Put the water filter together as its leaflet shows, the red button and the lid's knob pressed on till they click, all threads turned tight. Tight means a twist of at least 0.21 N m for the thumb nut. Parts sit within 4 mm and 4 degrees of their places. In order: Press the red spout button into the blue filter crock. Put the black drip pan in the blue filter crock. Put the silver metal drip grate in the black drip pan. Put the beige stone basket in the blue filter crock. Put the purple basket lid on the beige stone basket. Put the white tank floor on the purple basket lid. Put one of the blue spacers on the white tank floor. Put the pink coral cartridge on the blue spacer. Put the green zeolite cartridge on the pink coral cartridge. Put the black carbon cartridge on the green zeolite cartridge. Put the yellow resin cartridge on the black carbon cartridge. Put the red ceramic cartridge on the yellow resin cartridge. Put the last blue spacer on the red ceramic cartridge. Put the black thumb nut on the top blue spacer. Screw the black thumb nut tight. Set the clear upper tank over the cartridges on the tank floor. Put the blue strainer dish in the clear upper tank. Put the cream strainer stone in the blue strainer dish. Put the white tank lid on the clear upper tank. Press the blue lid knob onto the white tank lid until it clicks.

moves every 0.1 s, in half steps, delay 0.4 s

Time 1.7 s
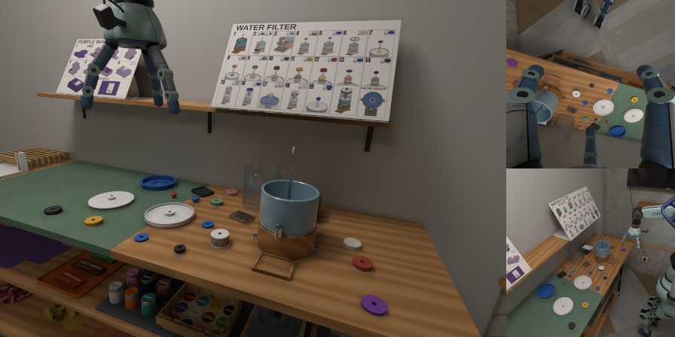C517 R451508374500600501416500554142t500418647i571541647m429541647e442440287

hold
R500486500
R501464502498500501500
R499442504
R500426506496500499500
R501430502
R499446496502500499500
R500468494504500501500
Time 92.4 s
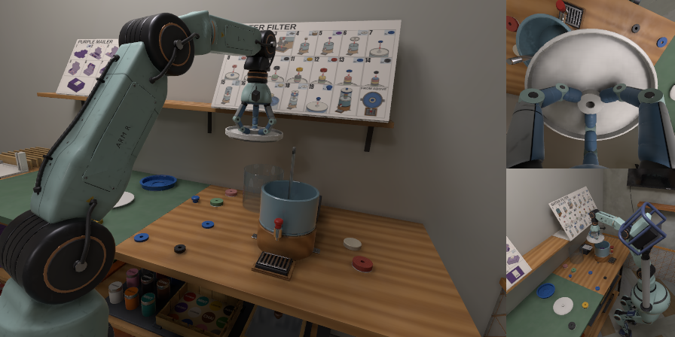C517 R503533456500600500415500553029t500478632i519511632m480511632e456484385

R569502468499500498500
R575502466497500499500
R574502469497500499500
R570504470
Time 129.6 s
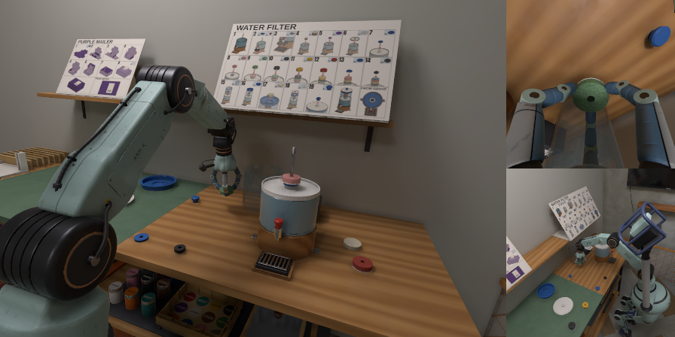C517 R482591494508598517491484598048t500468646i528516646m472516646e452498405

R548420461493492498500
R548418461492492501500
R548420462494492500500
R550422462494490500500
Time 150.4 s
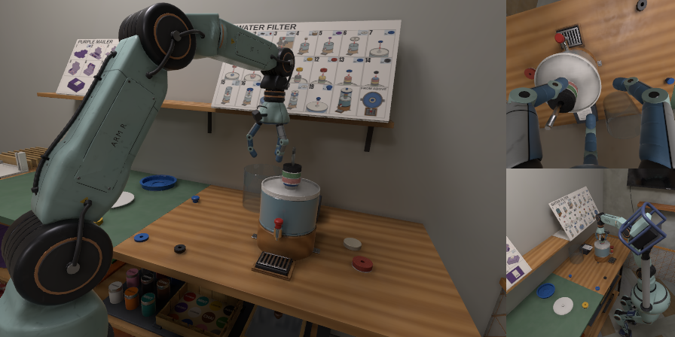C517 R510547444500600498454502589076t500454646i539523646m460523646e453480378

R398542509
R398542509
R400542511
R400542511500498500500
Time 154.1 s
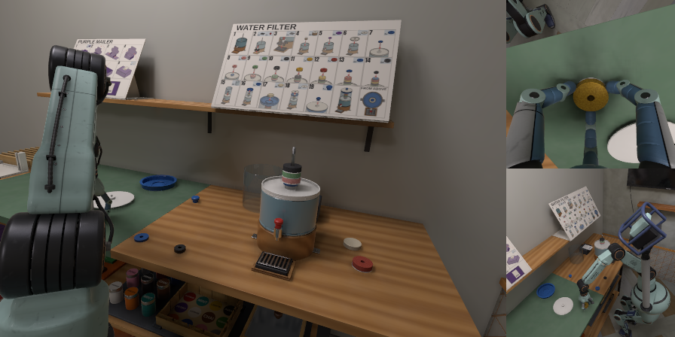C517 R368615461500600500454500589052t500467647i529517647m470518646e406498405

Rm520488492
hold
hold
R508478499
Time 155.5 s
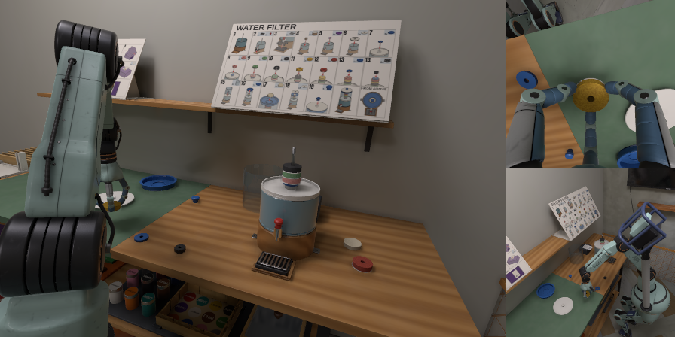C517 R391596460500600501454499589049t500468646i528516646m471517646e422485393

R592452496
R590454497
R592452498
R592450498
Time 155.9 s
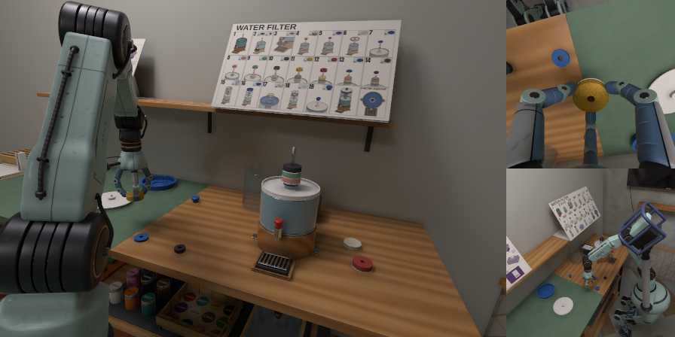C517 R412586459499600501454499589049t500468646i528516646m471517646e430480385

R592450498
R590450499
R590450499497500499500
R592448498
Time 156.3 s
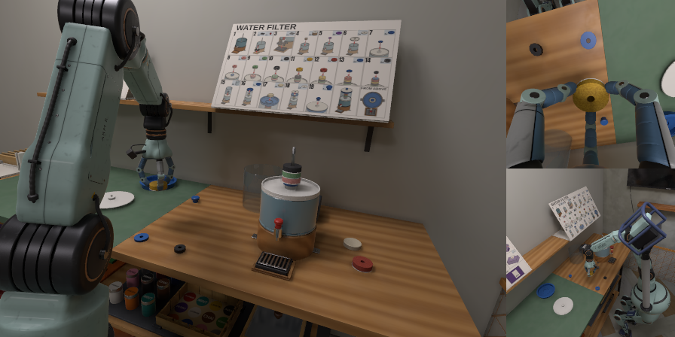C517 R432575459499600501453499589049t500468646i528516646m471517646e436477378

R592450498
R592450498
R590452499
R592452498
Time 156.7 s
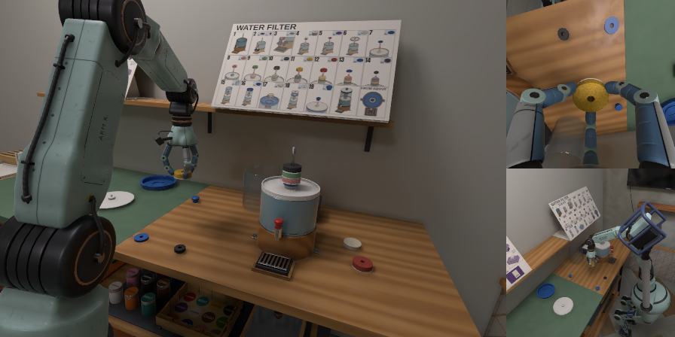C517 R452564458499600500453500588049t500468646i528516646m471517646e439476376

R592452498
R595454499
R595458499
R597460499
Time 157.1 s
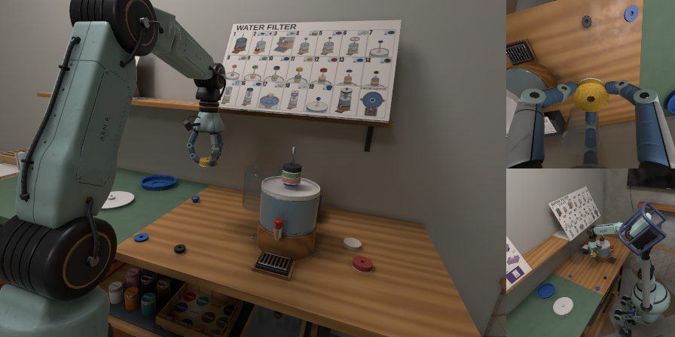C517 R473553457499600500453500589049t500468646i528516646m471517646e444477377

R596464497
R598466496
R598468496
R599472494
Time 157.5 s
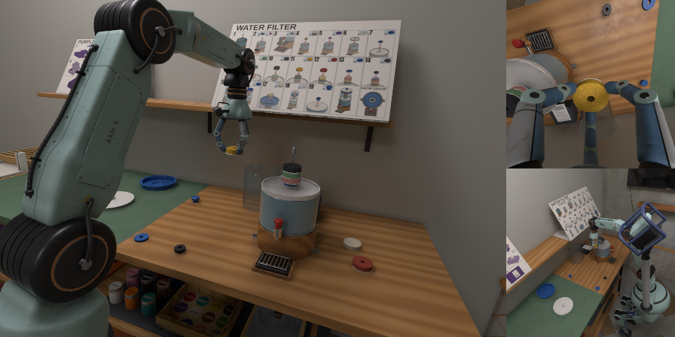C517 R494543457499600500453500588049t500468646i528516646m472517646e452482383

R597478488
R574488481502500499500
R550496479
R525498485
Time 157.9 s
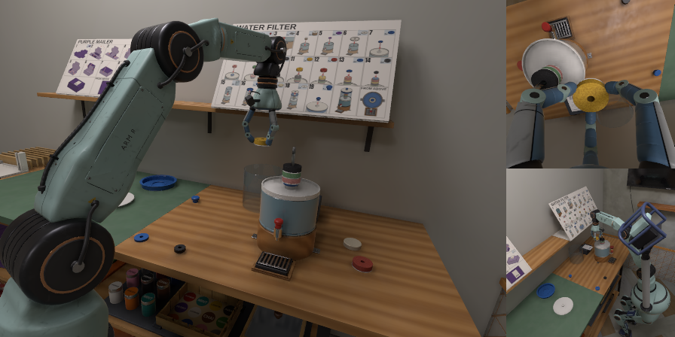C517 R516535455500600499453500589049t500468646i528516646m472517646e466492390

hold
hold
hold
R500500500
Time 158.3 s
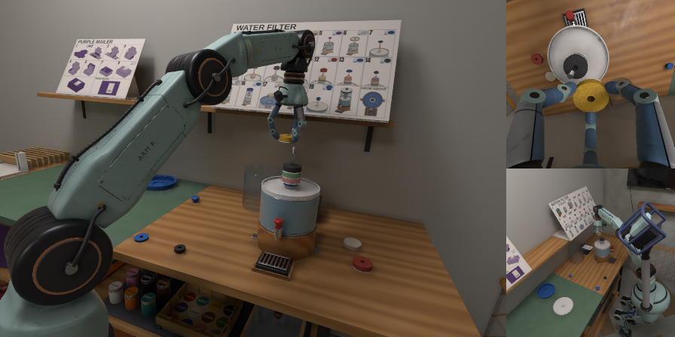C517 R530532451500600500453500588049t500468646i528516646m472517646e474498392

hold
hold
R504500482498500501500
R507502466
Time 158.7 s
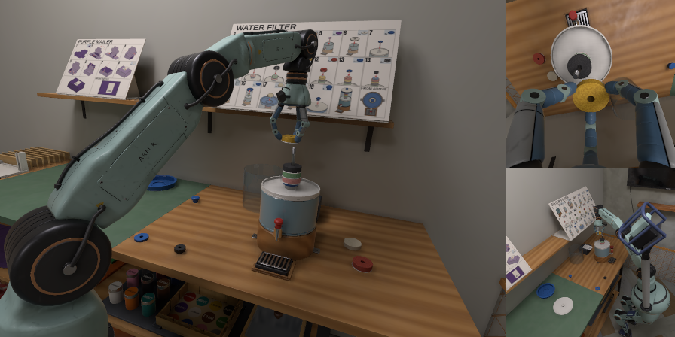C517 R531532451500600500453500588049t500468646i528516646m472517646e474498392

R507506459
R507510464497500499500
R504514480
R502516493
R502510499
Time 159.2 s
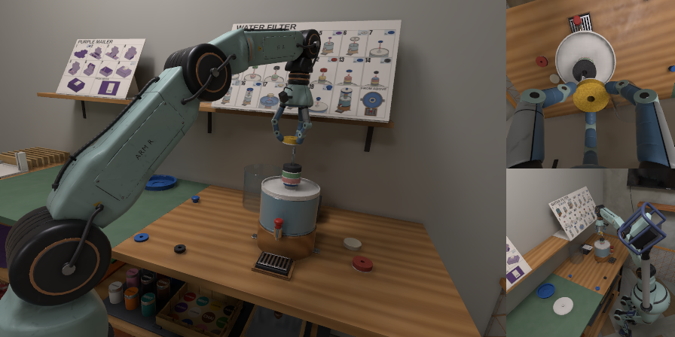C517 R532533445500600499453500588049t500468646i528516646m472517646e472493388

hold
hold
hold
R500514500
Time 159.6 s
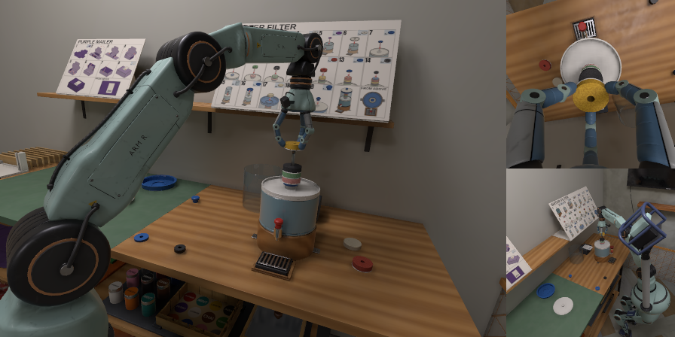C517 R532536443500600498453502588049t500468646i528516646m471517646e470491386

R500530500
R498540501
R498546501i479490492
R500540500
R500528500
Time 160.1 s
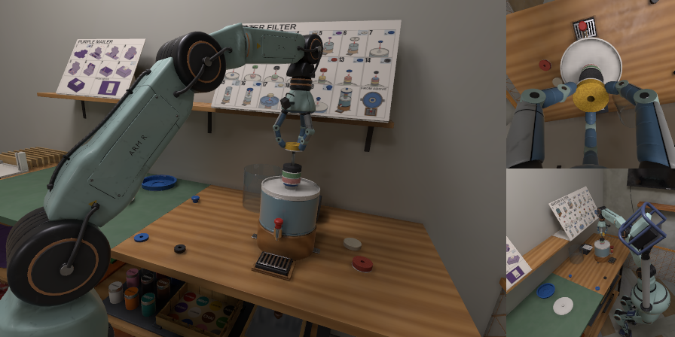C517 R533538443500600498453502588049t500468646i528516646m471517646e470491385

R500514500
hold
R500500500
hold
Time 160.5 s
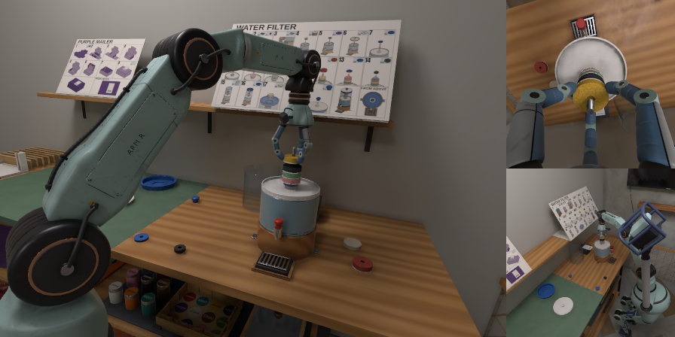C517 R533547443500600498453502588049t500468646i528516646m471517646e469490385

Rt500512496i484492494m515491494
Rt500504499i495497499m505497499
Rt500499500i501500500m499500500
Rt500497500i503502500m497501500
Rt500495500i504502500m496502500
Rt500487500i510506500m489506500
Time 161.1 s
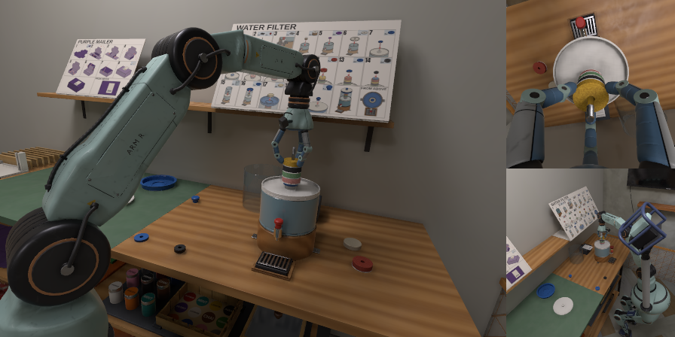C517 R533548443500600498453502588050t500468646i528517646m471517646e469490385

Rt500489500m491505500
Rm494504500
hold
hold
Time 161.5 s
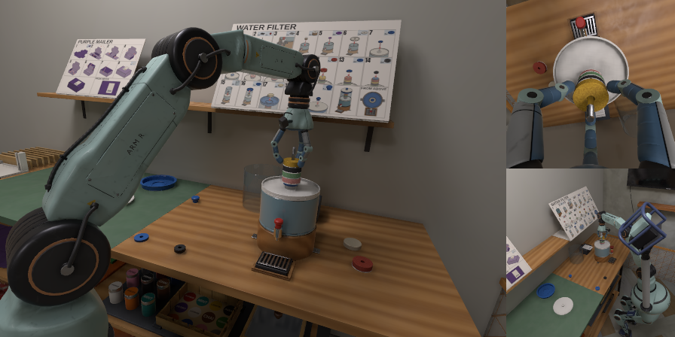C517 R533548443500600498453502588062t500461646i533519646m466519646e469490385

hold
Rm500500501
R500496500
R500474500
R503456495
R513462477503498501500
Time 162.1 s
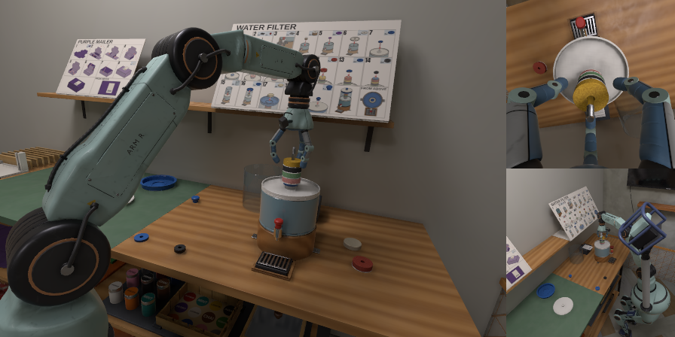C517 R533548443500600498453502588076t500454646i540523646m460523646e469490385

R527482455503498503500
R541512435503496503500
R553538427503496501500
R562556433503496501500
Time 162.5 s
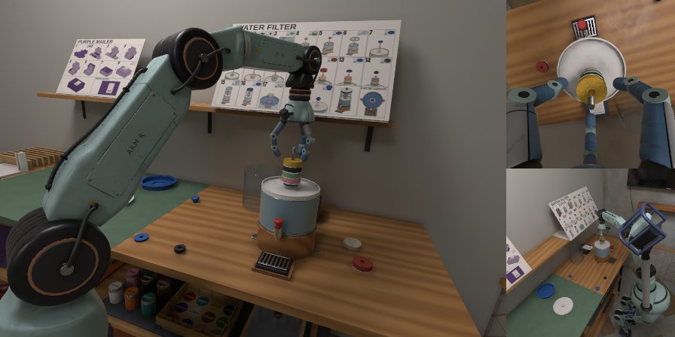C517 R534541441500600499453501588076t500454646i540523646m460523647e469490384

R562566447502498499500
R564574457501500497500
R564578465501502496500
R565586474501504496500
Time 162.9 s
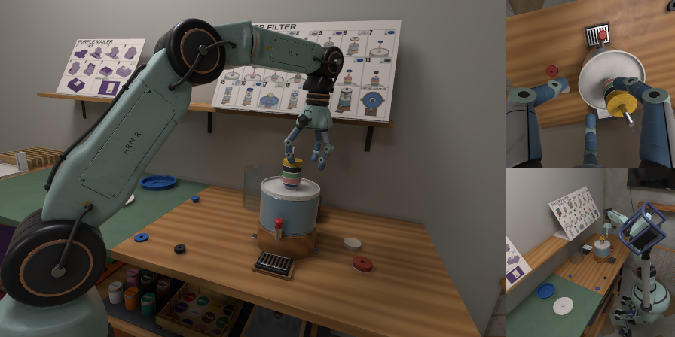C517 R545548426498600502450498587076t500454646i540523646m460523647e473489378

R561588481501504496500
R561590486499504496500
R561588492
R564590497499504498500
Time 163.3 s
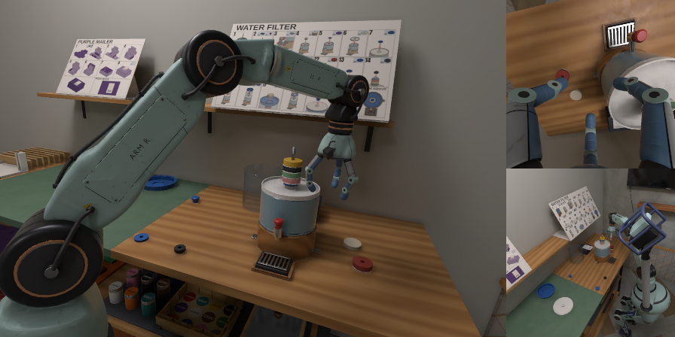C517 R559565418500600502451498587076t500454646i540523646m460523647e482494378

R564588502
R561588505498500501500
R555586507498500501500
R540576505
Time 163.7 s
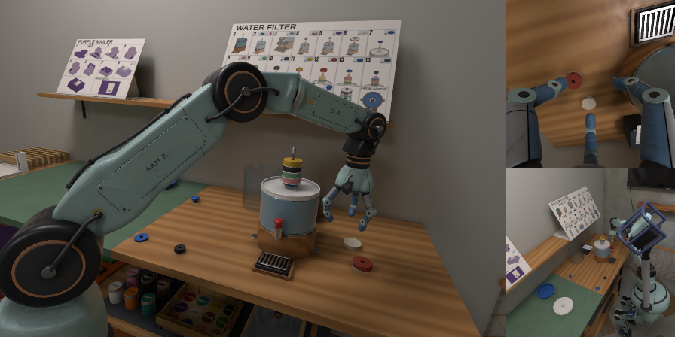C517 R573585416501600501454499589076t500454646i540523646m460523647e495508380

R520556504
R507530502
R503510501500500500500
hold
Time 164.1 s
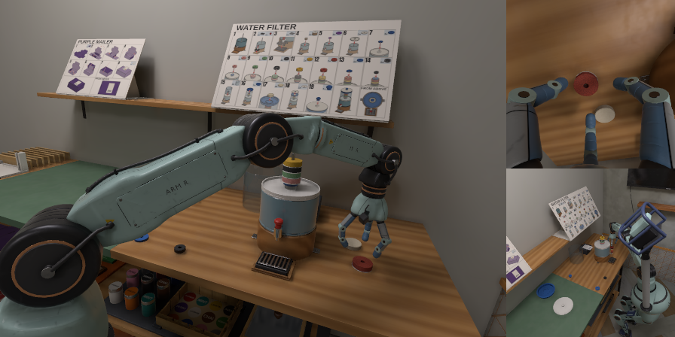C517 R584604417500600500454500589076t500454646i540523646m460523647e506528382

hold
hold
R503516501t500512501i490494501m511494500
R503532503
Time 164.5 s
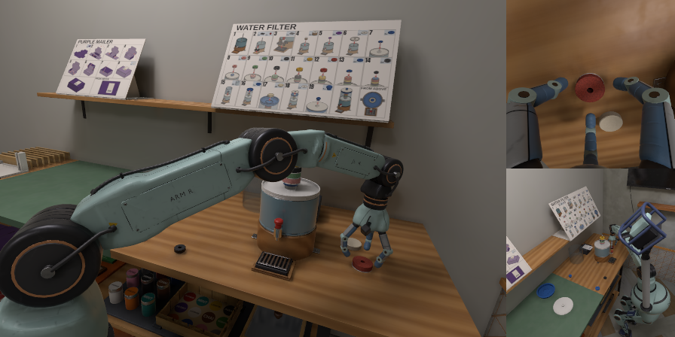C517 R585608417500600500454500589076t500454646i540523646m460523647e507531382

R503534503t500512500i490494500m511494499
R503528501t500502499i496498499m502499499
R500518500t500506498i493496498m507496498
Rt500512496i485491495m515491495
Rt500519494i478487491m522487491
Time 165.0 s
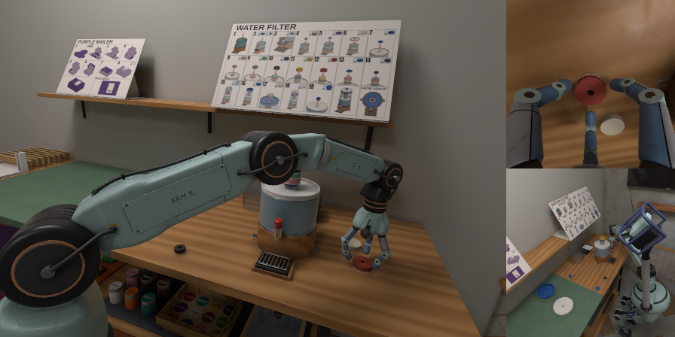C517 R586612417500600500454500589057t500464647i532519647m469518647e508534382

Rm522487491
Rm521488491
hold
Ri479488491
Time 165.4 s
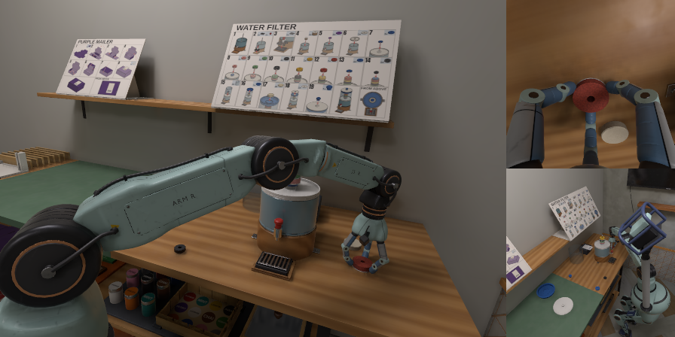C517 R586615417500600500454500589048t500468646i528516646m472516646e509535383

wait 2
R499474503
R495448504
R485426511500504500500
R475414519499510503500
R466410524499512504500
R462410526499512504500
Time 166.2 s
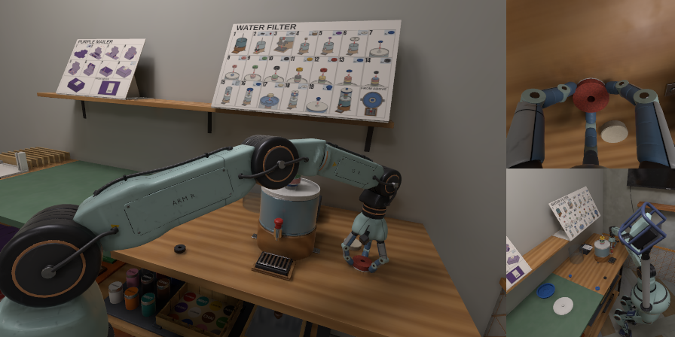C517 R586611418500600500454500589048t500468646i528516646m473516646e508532382

R460410524497514503500
R459410522497518503500
R460412520498518501500
R460410518498520501500
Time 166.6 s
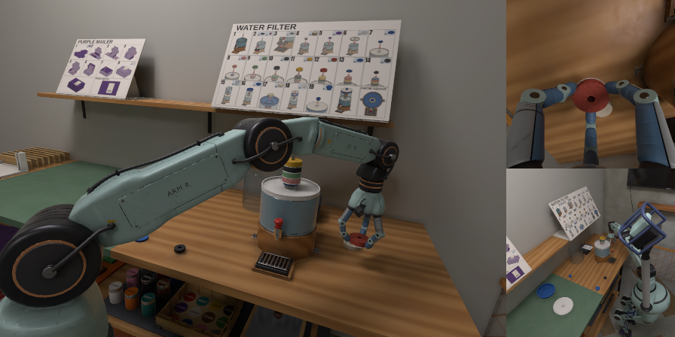C517 R580593422498600500460499592048t500468646i528516646m473516646e503523384

R458408519500522500500
R458410520501522497500
R458414520501520497500
R455414524502520499500
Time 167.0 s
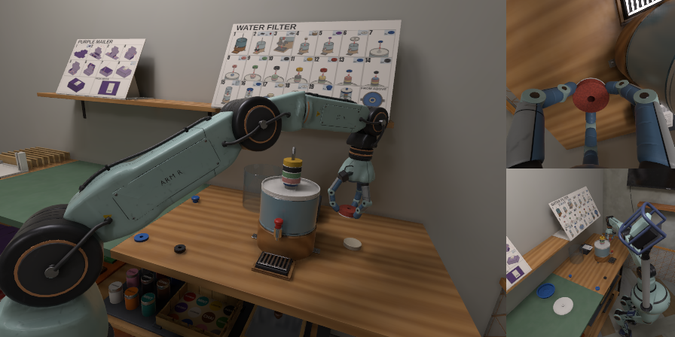C517 R571573427498600499473500596048t500468646i528516646m473516646e496514385

R451418525502518499500
R448420526502516499500
R439426527500514500500
R437436526498512501500
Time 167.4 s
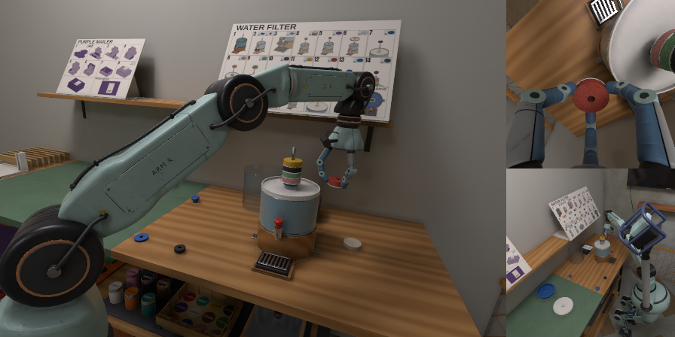C517 R561553431499600500489500599048t500468646i528516646m473516646e489506385

R444460523498508501500
R453482518
R473496509498500501500
hold
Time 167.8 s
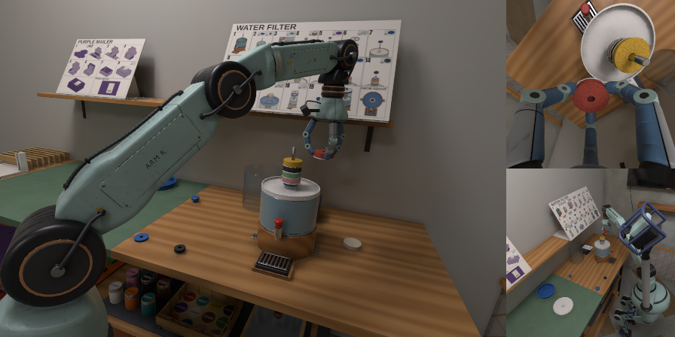C517 R549536437500600501501499600048t500468646i528516646m473516646e483501387

hold
hold
hold
R482502504501500502500
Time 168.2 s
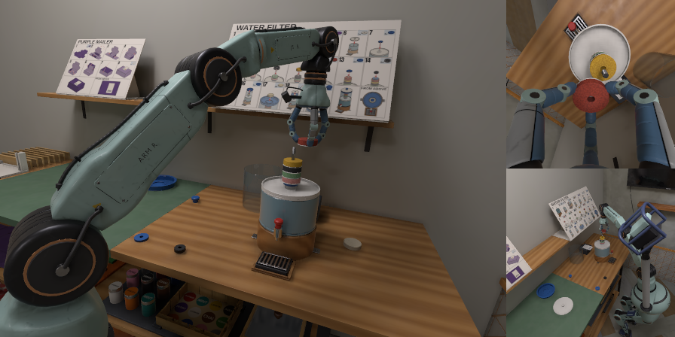C517 R541532440501600500504500600048t500468646i528516646m473516646e478497387

R467504509
R461508511501500502500
R465512510
R481514506
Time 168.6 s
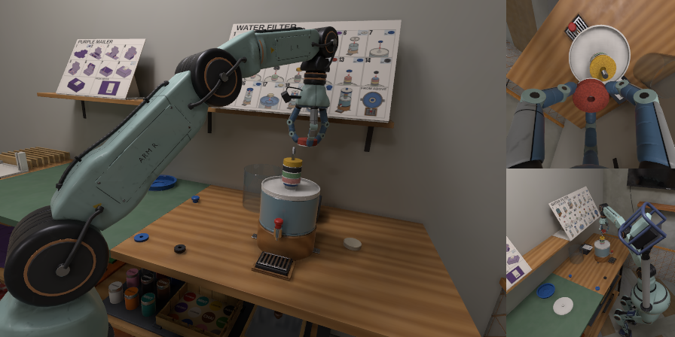C517 R541533440500600500504500600048t500468646i528516646m473516646e477496387

R494514502
R500510500
hold
hold
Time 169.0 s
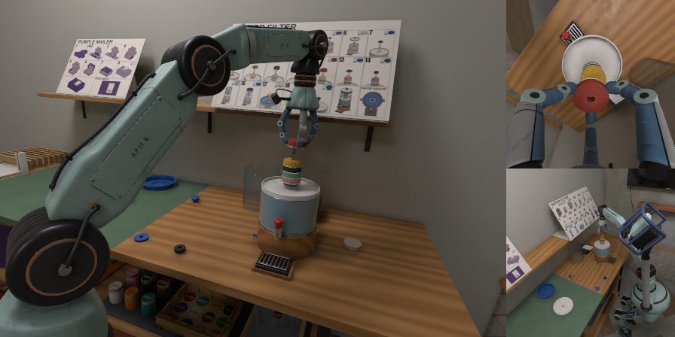C517 R533535442499600500504500600048t500468646i528516646m473516646e471492386

hold
R500516500
R500534500
R500536500
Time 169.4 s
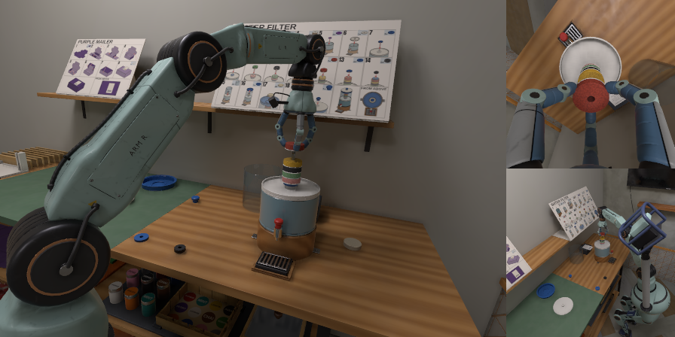C517 R533536443499600500504500600048t500468646i528516646m473516646e471491385

R500532500
R500520500
hold
hold
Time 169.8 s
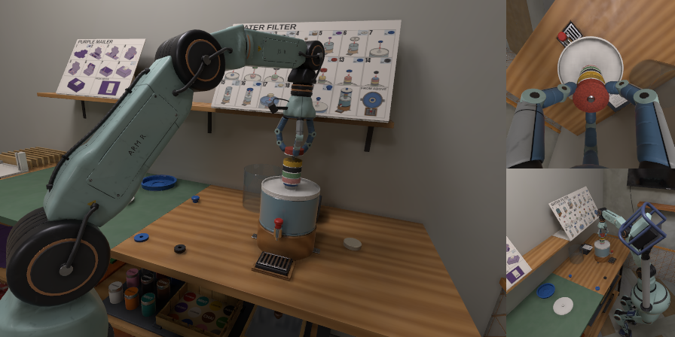C517 R533542443499600500504500600048t500468646i528516646m473516646e470490385

Rt500513496i483491494m516490494
Rt500504499i494497499m506497499
Rt500499500i501500500m499500500
Rt500497500i503501500m497502500
Rt500495500i504502500m496502500
Rt500490500i508505500m491505500
Rt500492500i506504500m493504500
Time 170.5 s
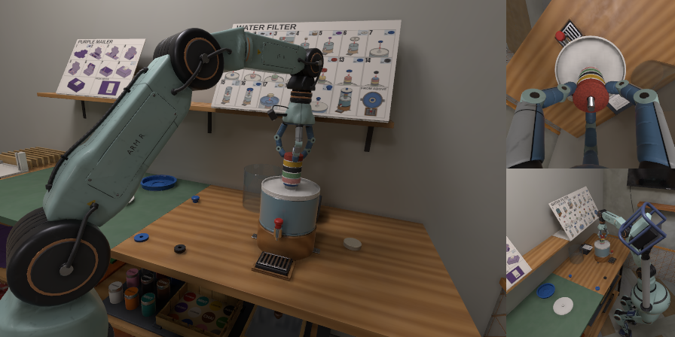C517 R533544443499600500504500600051t500467646i529517647m472517646e470490385

hold
Rt500499500
hold
hold
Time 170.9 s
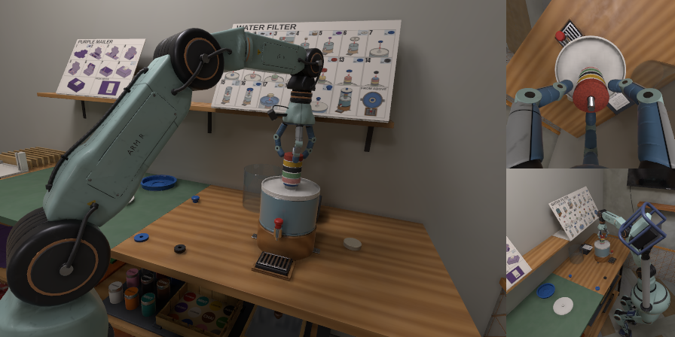C517 R533545443499600500504500600067t500458646i536521647m465521646e470490385

hold
R500498500
R500486500
R500474500
R500480500
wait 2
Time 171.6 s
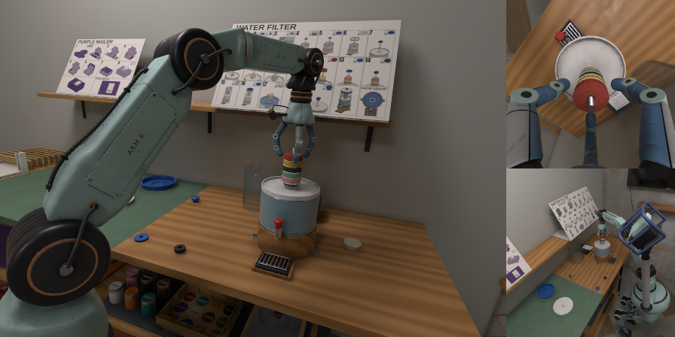C517 R533543443499600500504500600070t500457646i537521646m463522646e470490385

hold
Rt500498501i502501501m498501501
Rt500489503i510506503m490505503
Rt500476503i522513503m478512503
Rt500471501i528516500m471516500
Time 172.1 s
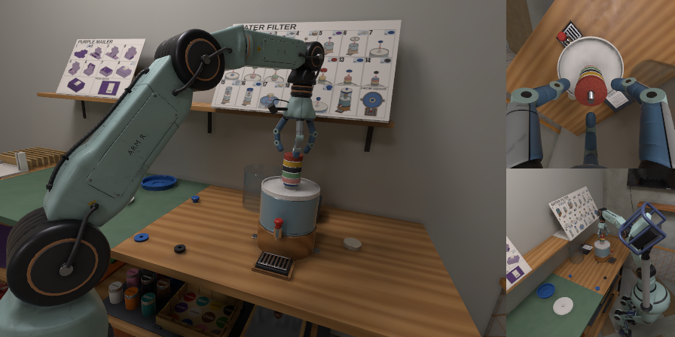C517 R533541443499600500504500600070t500457646i537521646m463522646e470491385

Rt500475498i524514497m476514497
Rt500485497
Rt500492498
hold
hold
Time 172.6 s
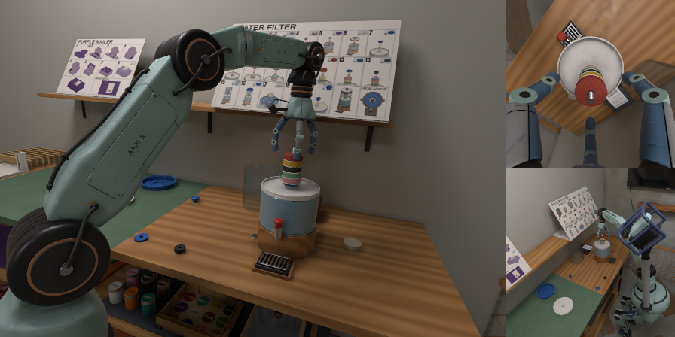C517 R533541443499600500504500600126t500430649i562536649m438535649e470491385

hold
R485492507t500512500i490494500m511494500
R469488515498498501500
R450506521498494501500t500510499i491495499m510494499
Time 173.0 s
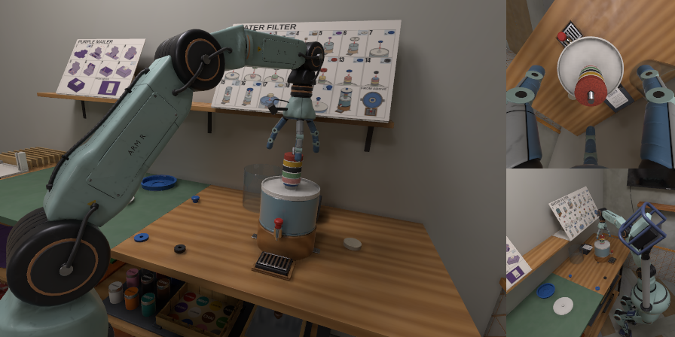C517 R533541443499600500504500600142t500418647i571541647m429541647e470491385

R434528524500494500500t500507499i492495499m509495499
R427542523500496500500t500506500i491495500m510494500
R424546519t500505500i490494500m511494500
R427546514t500506500i489494500m511493500
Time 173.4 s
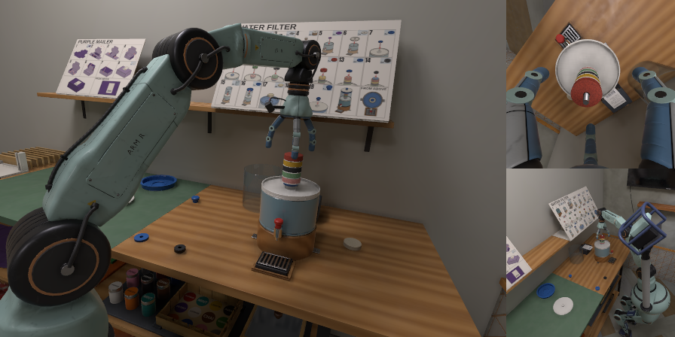C517 R528540445499600499502501600125t500429647i562536647m439535647e467489385

R425548509t500507500i490494500m511494500
R425548502502502499500t500508500i490494500m511494498
R423546499t500508500i490494497m511494494
R424544494500504500500t500509500i490494493m510494490
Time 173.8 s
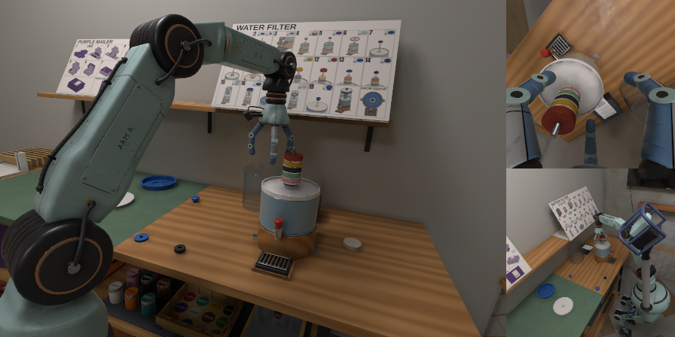C517 R512549450499600499500501600104t500436647i551529647m451528646e457483383

R425544492500504500500t500509500i490494490m505497494
R427544489500504500500t500510498i495497494m504498494
R425546490500504500500t500512492i496498494m503498495
R425546490t500512489i497498495
